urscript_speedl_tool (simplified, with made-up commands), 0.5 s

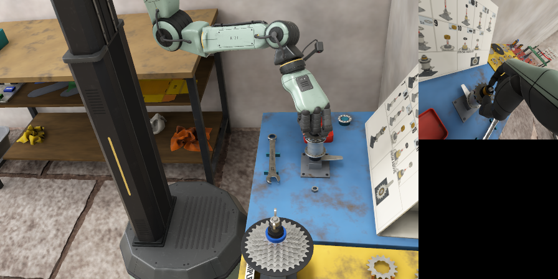R 176 729 901, 2 100 -4, 30 -4 -95, 17, tips 22 31 129, 23 82 130, 8 53 90, -13 48 79. Base. Camera 1679, -9 62 78, 99 14 0

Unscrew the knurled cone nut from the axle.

speedl(in_tool([0.000, -0.005, 0.000, 0.00, -0.06, 1.37]), a=5)
rq_move(217)
set_thumb([0.000, 0.000, 0.000])
set_index([0.000, 0.000, 0.000])
set_middle([0.000, 0.000, 0.000])
set_ring([0.000, 0.000, 0.000])
set_base([0.000, 0.000, 0.000])
